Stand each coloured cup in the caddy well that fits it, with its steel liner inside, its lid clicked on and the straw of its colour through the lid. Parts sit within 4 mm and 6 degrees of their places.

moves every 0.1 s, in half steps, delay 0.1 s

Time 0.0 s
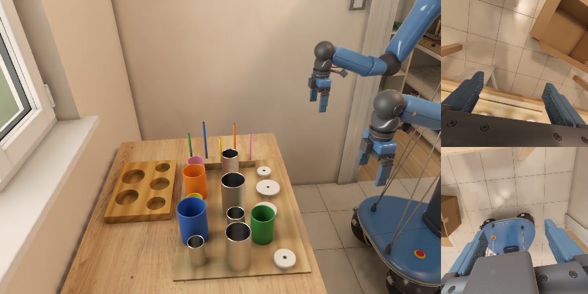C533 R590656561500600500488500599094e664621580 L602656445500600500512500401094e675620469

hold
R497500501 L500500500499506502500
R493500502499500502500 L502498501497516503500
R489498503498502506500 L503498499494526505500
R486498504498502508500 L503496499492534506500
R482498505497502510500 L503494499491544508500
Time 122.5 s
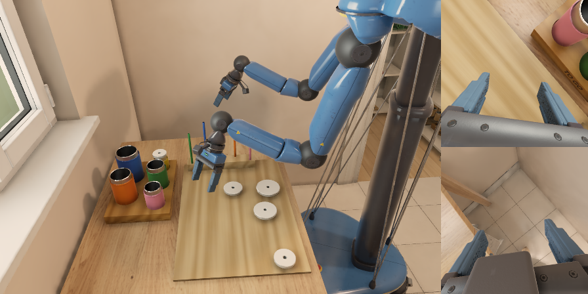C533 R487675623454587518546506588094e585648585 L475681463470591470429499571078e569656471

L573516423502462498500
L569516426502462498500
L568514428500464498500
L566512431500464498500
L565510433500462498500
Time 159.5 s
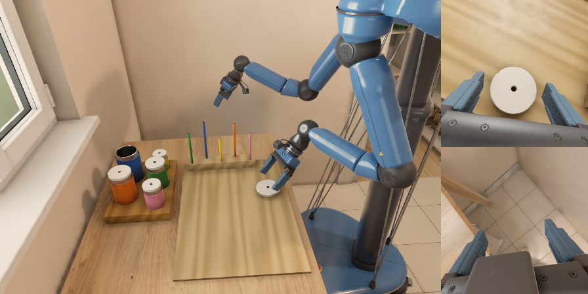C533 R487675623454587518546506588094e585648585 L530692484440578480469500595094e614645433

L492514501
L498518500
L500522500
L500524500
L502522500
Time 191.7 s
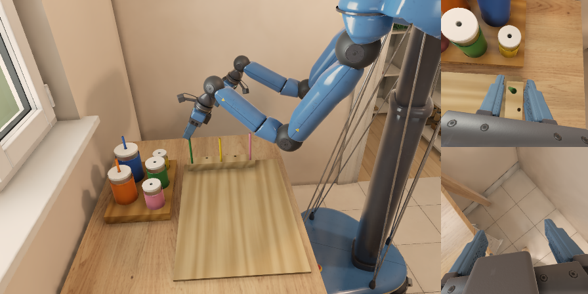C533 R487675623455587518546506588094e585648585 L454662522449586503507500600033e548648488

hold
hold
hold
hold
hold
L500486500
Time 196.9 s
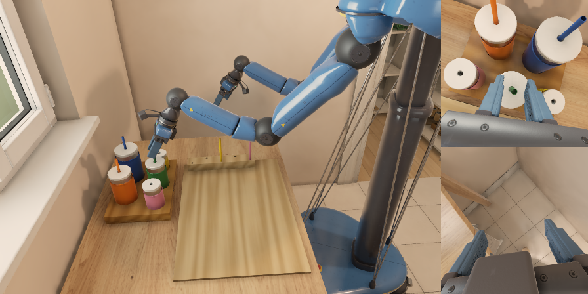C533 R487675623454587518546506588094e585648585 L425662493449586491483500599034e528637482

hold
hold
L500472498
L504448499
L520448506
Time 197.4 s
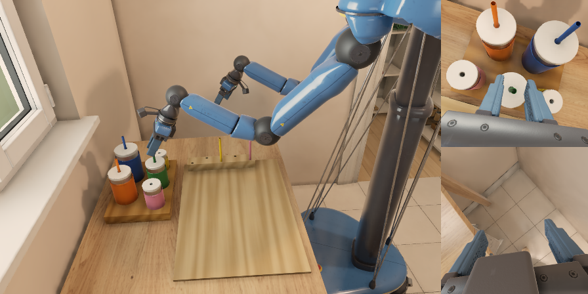C533 R487675623455587518546506588094e585648585 L425656492449586491483500599034e527636482

L539462513500500502500
L565484522499498504500
L585506529499496506500
L593514531499496506500
L594514533497496507500
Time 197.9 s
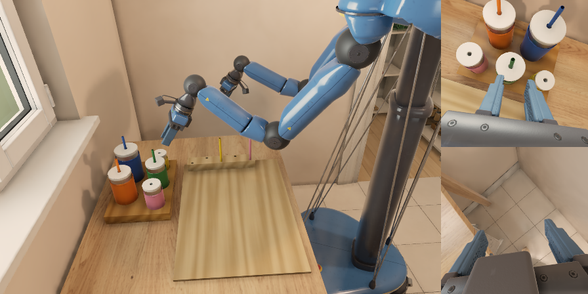C533 R487675623455587518546506588094e585648585 L443652499445583490481500598034e541645484

L594510533498496509500
L596506533498496509500
L596502533498496509500
L594502533498496509500
L594504533498496509500
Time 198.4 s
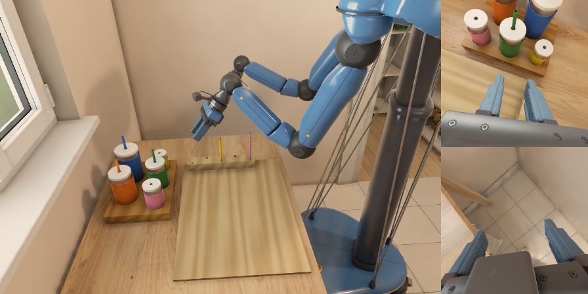C533 R487675623455587518546506588094e585648585 L469653508439578486477500597034e562654483

L594504533498498509500
L594504533498500509500
L594504533498502509500
L596502533500506508500
L594500533500508508500
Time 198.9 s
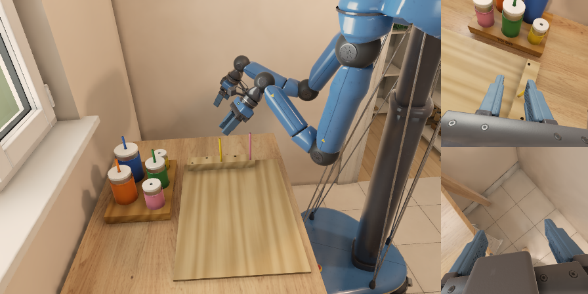C533 R487675623455587518546506588094e585648585 L493654516432572484478500597034e576657478

L581498530499508506500
L568498526499510504500
L555502520498508502500
L542504517500508500500
L525508512500506500500
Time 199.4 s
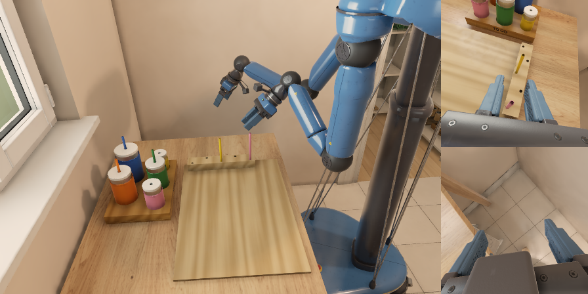C533 R487675623455587518546506588094e585648585 L512654523428568489485500599034e585658470

L513510506
hold
hold
hold
L500512500
L500526500
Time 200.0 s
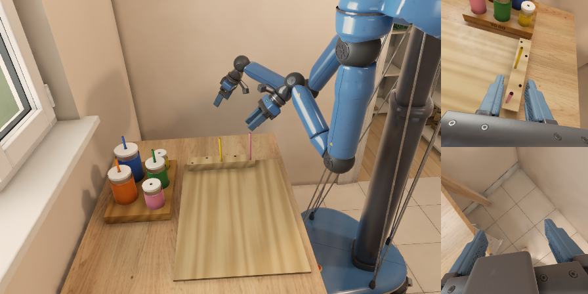C533 R487675623455587518546506588094e585648585 L515655524427568491487500599034e586658468

L500532500
L502534500
L502532500
L500528500500500500466
L500518500
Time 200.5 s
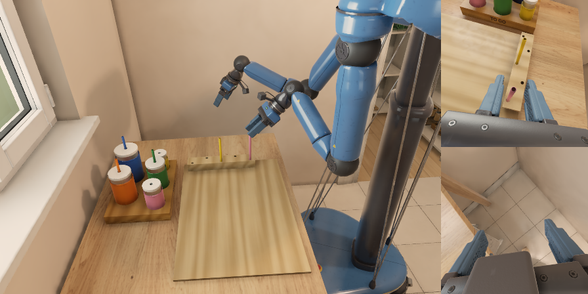C533 R487675623455587518546506588094e585648585 L515664524428568491487500599034e588658464

L500512500
L500506500
hold
hold
hold
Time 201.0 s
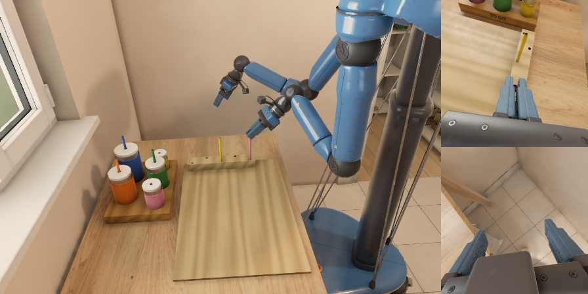C533 R487675623454587518546506588094e585648585 L515667524427568491487500599007e588657463

hold
L502486500
L502470500
L500450500
L495436497
L470436481500492500500
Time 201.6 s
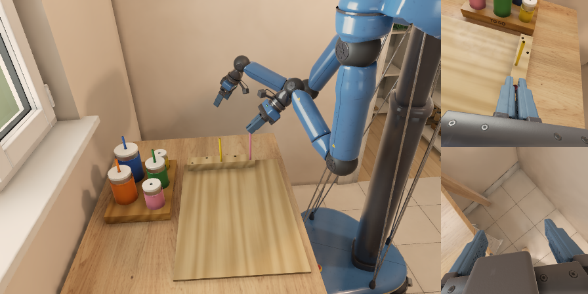C533 R487675623454587518546506588094e585648585 L515657524428568491487500599007e586658467

L442446462500486500500
L423466447498484500500
L413482439498482500500
L409486438500484502500
L409484440500488502500
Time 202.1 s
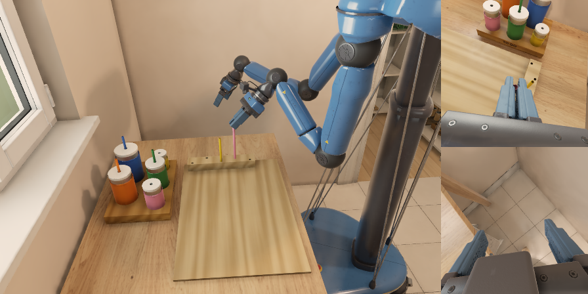C533 R487675623454587518546506588094e585648585 L494648510430569481473500596007e579657476

L412478441498492502500
L414476441498494500500
L412474441500494500500
L412472441
L412474441
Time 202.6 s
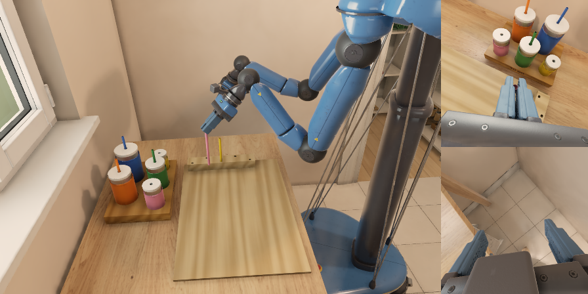C533 R487675623454587518546506588094e585648585 L469641493431569476467500595007e563654481

L412474441500500502500
L412476441
L412476443
L412480441
L412482443
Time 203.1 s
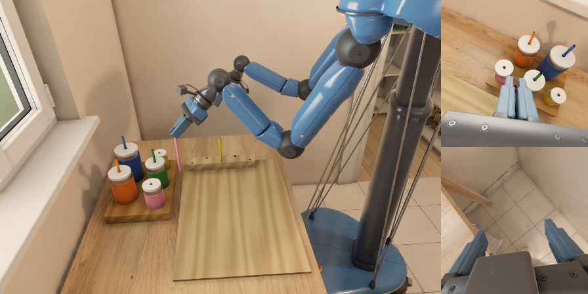C533 R487675623454587518546506588094e585648585 L447635479431569476467500594007e547649479

L421488450
L435492455
L449498467
L461502477
L475508486
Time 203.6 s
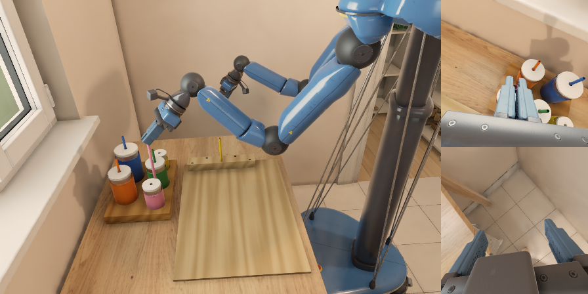C533 R487675623454587518546506588094e585648585 L428633466431568476467500594007e532641474

L488508492
L495506497500498500500
hold
hold
hold
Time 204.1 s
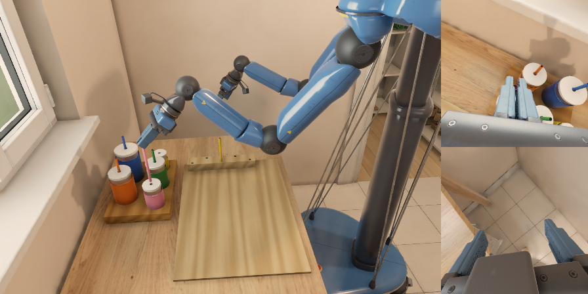C533 R487675623455587518546506588094e585648585 L426634465431568476466500594007e532640474

L502506500
L502514500498500502500
L502516500
L500516502
L500514500
L500512500
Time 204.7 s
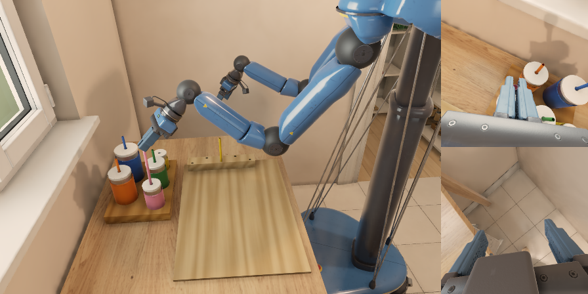C533 R487675623455587518546506588094e585648585 L426638465431568475466500594007e534642474

hold
hold
hold
L500512500
L500528500
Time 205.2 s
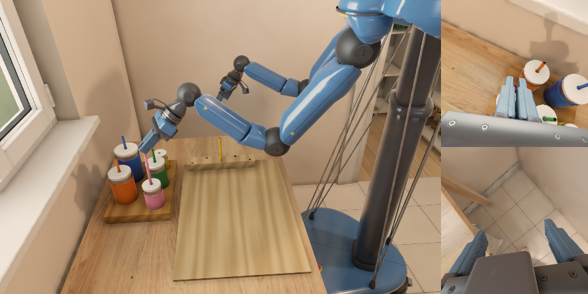C533 R487675623455587518546506588094e585648585 L426639465431568475466500594007e534642474

L502544500
L502554500
L500560498
L500562500
L500556500
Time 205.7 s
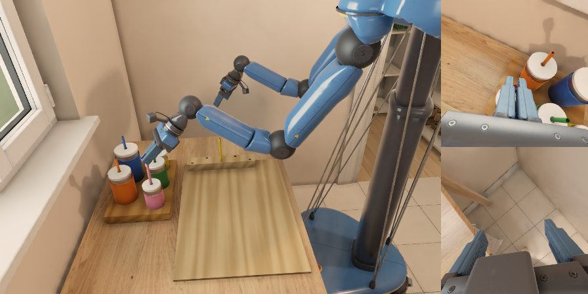C533 R487675623455587518546506588094e585648585 L426654465431568475466500594007e541646473

L500544500
L502532500
L502520500502500500527
L502512500
L500508500
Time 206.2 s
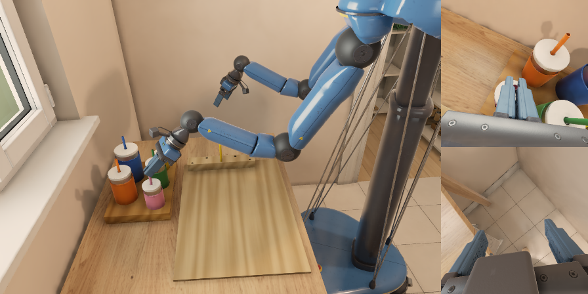C533 R487675623455587518546506588094e585648585 L426664465431568476466499594007e543647473

hold
hold
hold
hold
hold
